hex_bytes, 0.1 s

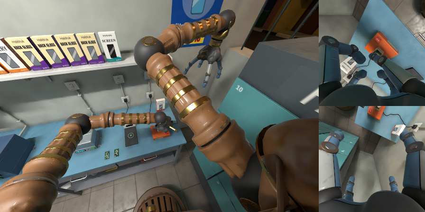R 282 365 642, -7 99 8, 11 -7 99, 195, tips 0 -110 179, 109 0 179, 0 109 179, -109 0 179. L 56 771 497, 18 91 37, 20 34 -92, 15, tips 0 0 179, 34 0 132, 0 -34 132, -35 0 132. Camera 979, 0 72 69, 100 0 0

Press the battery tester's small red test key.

8008008008008008000008008008008008008008008008008008008007FA7FF7C5800800800EC8800800800800800800800800800800800800
